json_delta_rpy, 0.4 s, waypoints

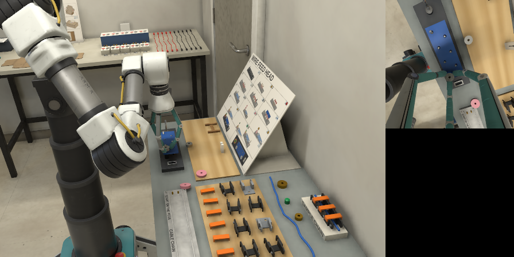R 314 -32 59, 1 0 -100, 62 -79 0, 18, tips 0 -16 199, 13 7 199, -14 8 199. Camera 279 -1098 715, 11 87 -49, 99 -15 -5

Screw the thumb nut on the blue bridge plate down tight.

{"arm": {"position": {"x": -1.4, "y": -1.2, "z": 0.2}, "rotation": {"roll": 0.0, "pitch": 0.0, "yaw": 37.8}, "grip": 0.13, "thumb": {"thumb_x": 0.0, "thumb_y": -2.3, "thumb_z": 0.3}, "index": {"index_x": 1.1, "index_y": 1.0, "index_z": 0.0}, "middle": {"middle_x": -1.8, "middle_y": 1.8, "middle_z": 0.1}}}
